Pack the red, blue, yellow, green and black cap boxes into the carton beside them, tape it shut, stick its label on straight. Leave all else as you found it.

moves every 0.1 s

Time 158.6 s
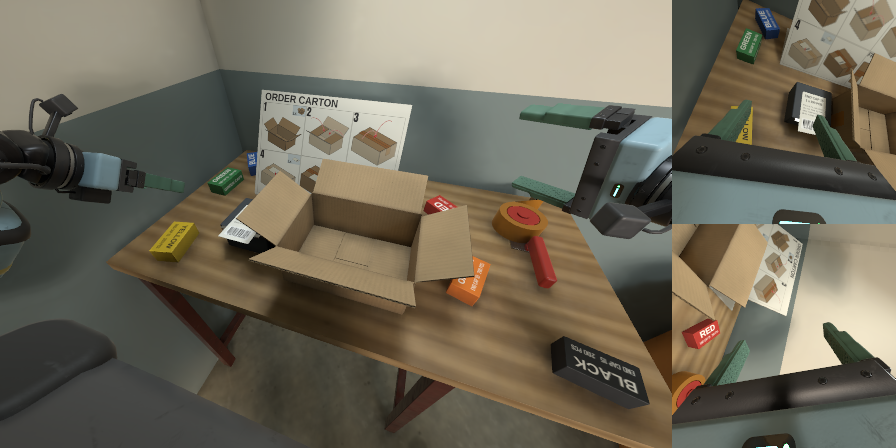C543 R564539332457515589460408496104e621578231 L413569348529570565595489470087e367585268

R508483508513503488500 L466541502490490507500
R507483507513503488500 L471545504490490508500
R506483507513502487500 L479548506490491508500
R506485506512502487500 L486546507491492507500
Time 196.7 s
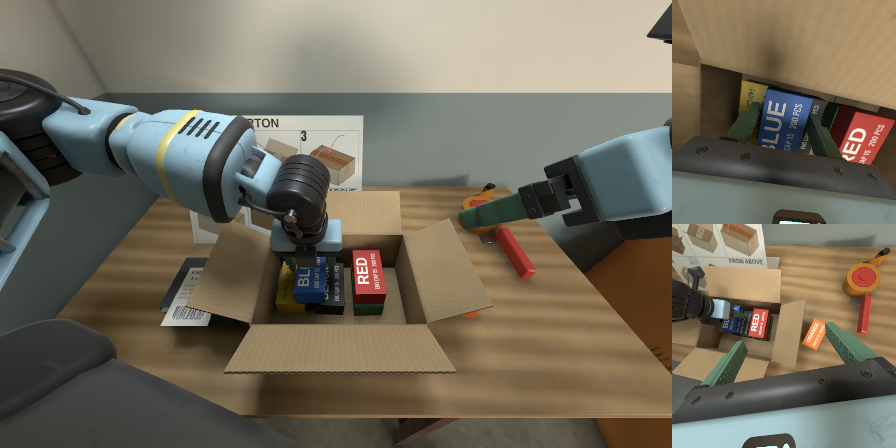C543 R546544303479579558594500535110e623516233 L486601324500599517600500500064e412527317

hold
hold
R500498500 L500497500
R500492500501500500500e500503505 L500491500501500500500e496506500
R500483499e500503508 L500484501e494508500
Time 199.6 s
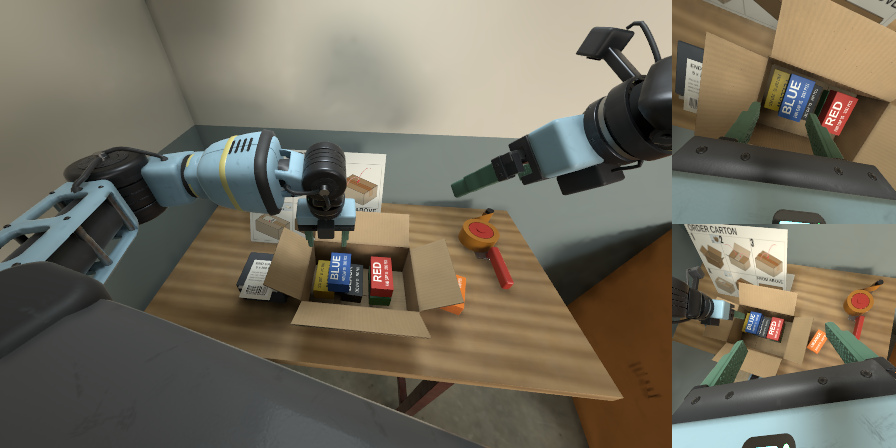C543 R553549324478579558594500535110e624539254 L493606345500598517600500500064e417554328

L500499499 B482469564
B481466570
B480465573
B480465575
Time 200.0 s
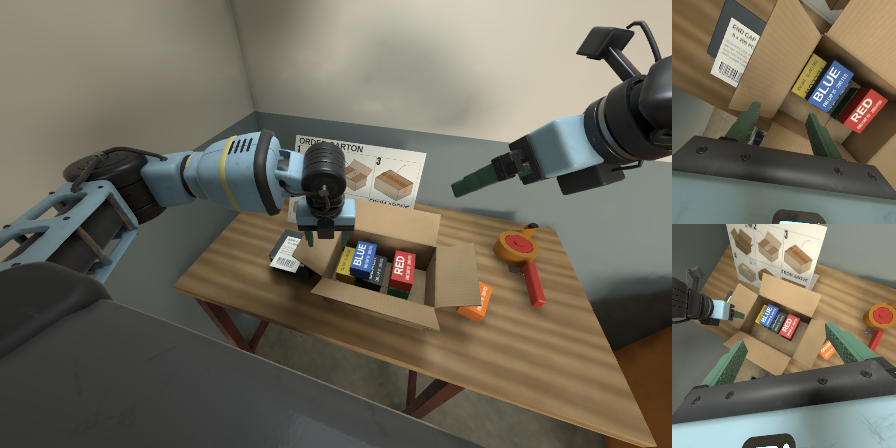C543 R553549324478579558594500535110e624539254 L493606345500598518600500499064e417554328

B480465574
B481467570
B482470564
B484473557
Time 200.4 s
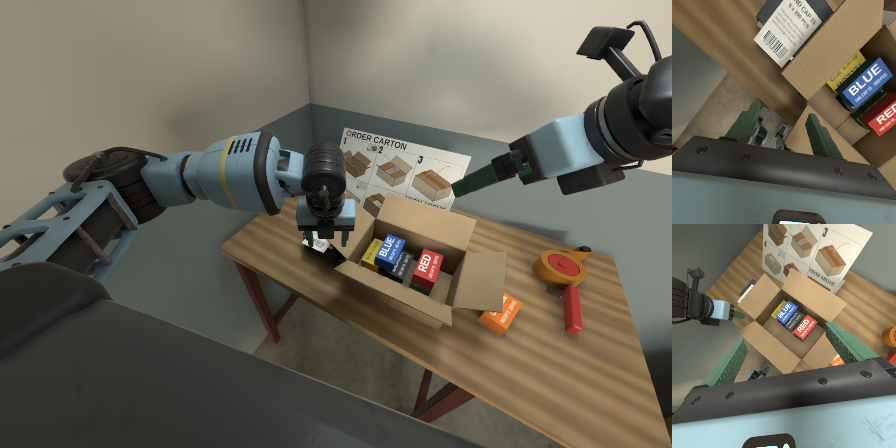C543 R553549324478579558594500535110e623539253 L493606345500598518600500499064e418554331

B487478547
B490483535
B493489523
B497495511
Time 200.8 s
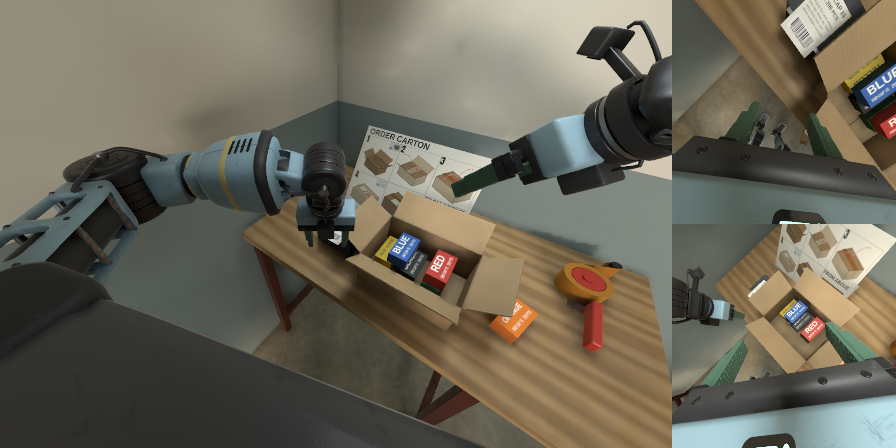C543 R553549324478579558594500535110e623539255 L493606345500598518600500499064e416554328

hold
hold
hold
hold
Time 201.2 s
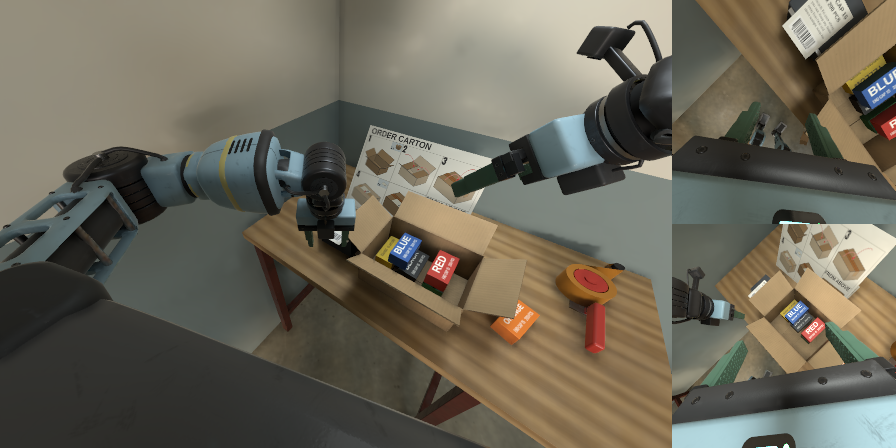C543 R553549324478579558594500535110e624539254 L493606345500598518600500500064e417554328

hold
hold
hold
R513515503501497506500 L506499507503507498500
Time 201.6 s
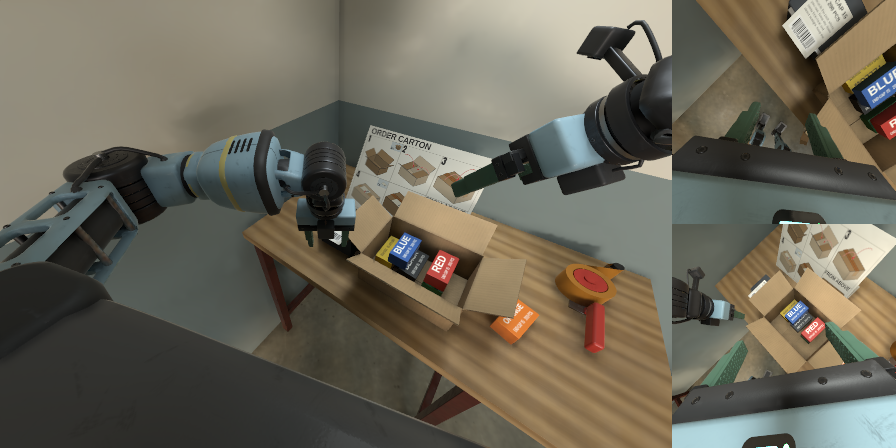C543 R553549324478579558594500535110e624539254 L493606345500598518600500500064e417554328

R526529505503494511484 L512497514507513497504
R534535507504494512500 L516495516508515497500
R534532507504495510469 L517492517508516496507
R534531507504496508500 L516492519508516496500
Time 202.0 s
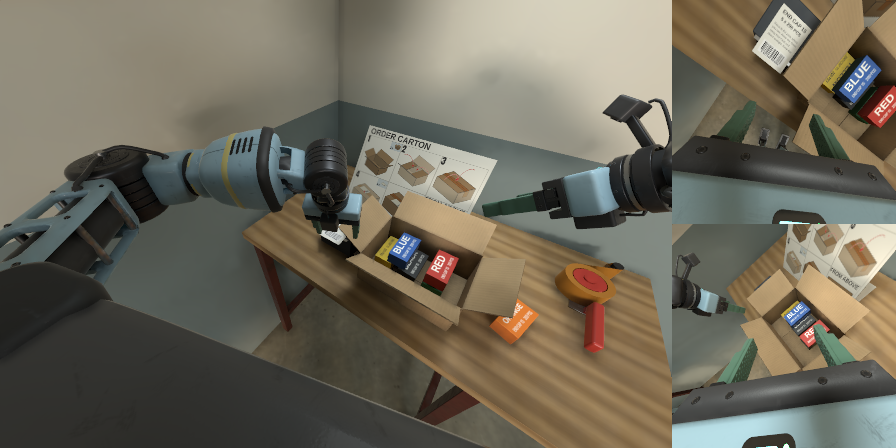C543 R567564327460570559589514544075e632553239 L500604352512595528597496475075e417554328

R534531505504497507477 L516492520508516496508
R536531503504498506500 L517492519508516496500
R537532500504499504477 L516492519508516496509
R537532497504500503500 L514493519507516496500
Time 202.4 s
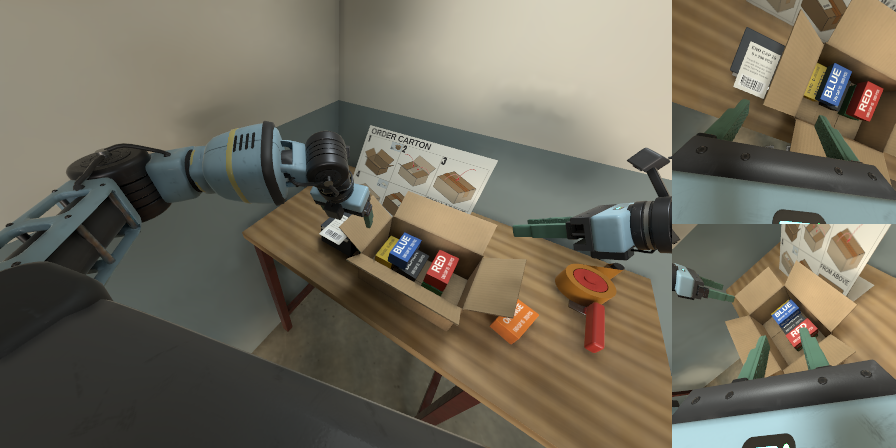C543 R581576328453564562587518547043e636561225 L507600360523591534589495454093e418553328

R536532495505500501477 L512495519507516496508
R535532492505501500500 L509498518507516496500
R534533490505502499475 L507500517507516497509
R533534488505502497500 L505504515507516496500
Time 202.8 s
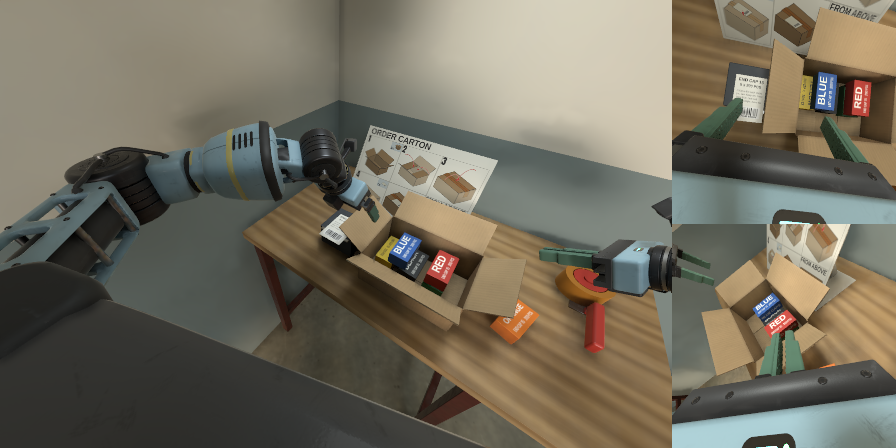C543 R599592324455558568587514546000e637564212 L512599369539585536572496431110e417555328

R530536486505502495500 L503509512507516496500
R525539486506504493500 L500516508507516496500
R519538488507505491500 L498519505506515496500
R510525493504503494500 L498514502504509498500
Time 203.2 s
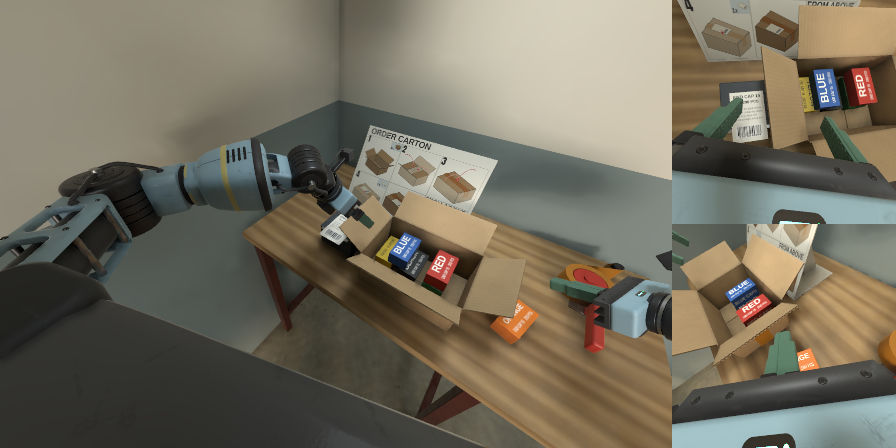C543 R608607319464556574590502543000e637565202 L512605372550579534556499417110e412560326

R503508498
R501500500
hold
R499503501
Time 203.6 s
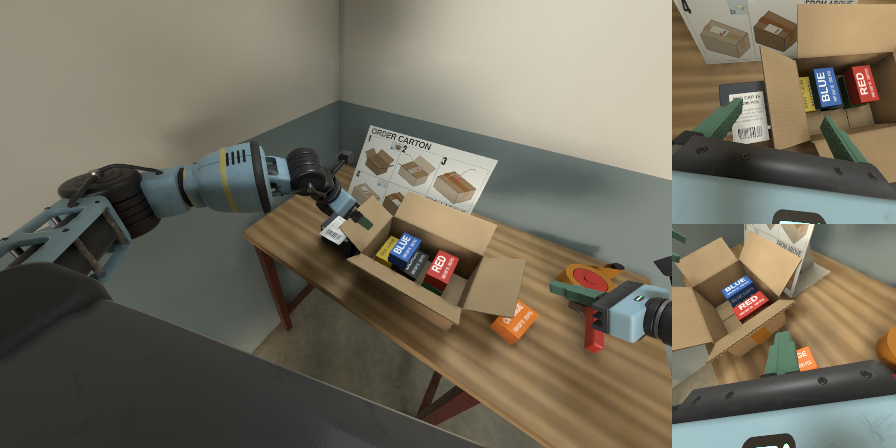C543 R609609319465556575591500542000e637565202 L512606372552579534554501416110e412560326

R494515507e499506509
R487528513 L501503500e501497501
R481529518499499499500 L506519498499501500500
R478523519 L510532496
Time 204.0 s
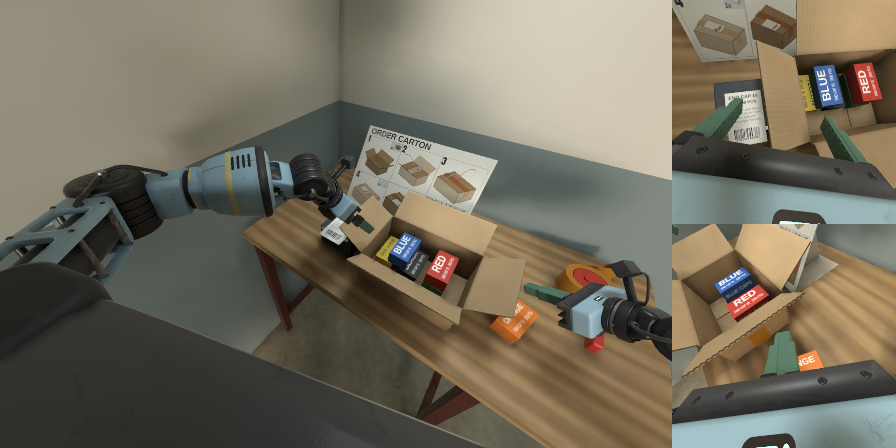C543 R603620325465557574590500543000e636570208 L513612371552579533554500416110e413561326

R476505520 L515530491500501500500
R475488520 L520516487
R474477519499500500500 L525496482500501500500
R473477519 L528481479
